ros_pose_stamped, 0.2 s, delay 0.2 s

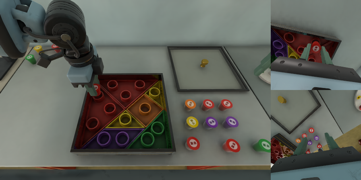R 427 -348 179, 0 0 -100, -43 -90 0, 60. L 462 134 79, 1 0 -100, 100 0 1, 34. Base. Head 0 55. Camera 211 0 419, 58 0 -82, 0 -100 0
right_pose: {position: {x: 0.4272, y: -0.3482, z: 0.1787}, orientation: {x: -0.976, y: 0.220, z: 0.001, w: 0.002}}
right_gripper: {position: 0.0598}
left_pose: {position: {x: 0.4617, y: 0.1345, z: 0.0790}, orientation: {x: 0.708, y: 0.706, z: 0.003, w: 0.003}}
left_gripper: {position: 0.0344}
base: {forward: 0.0000, left: 0.0000, turn_left: 0.000}
head: {pan: 0.002, tilt: 0.958}

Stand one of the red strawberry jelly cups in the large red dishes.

right_pose: {position: {x: 0.4272, y: -0.3482, z: 0.1786}, orientation: {x: -0.976, y: 0.220, z: 0.001, w: 0.002}}
left_pose: {position: {x: 0.4616, y: 0.1333, z: 0.0554}, orientation: {x: 0.708, y: 0.706, z: 0.002, w: 0.003}}
left_gripper: {position: 0.0323}
base: {forward: -0.0001, left: 0.0000, turn_left: 0.000}
head: {pan: 0.000, tilt: 0.956}
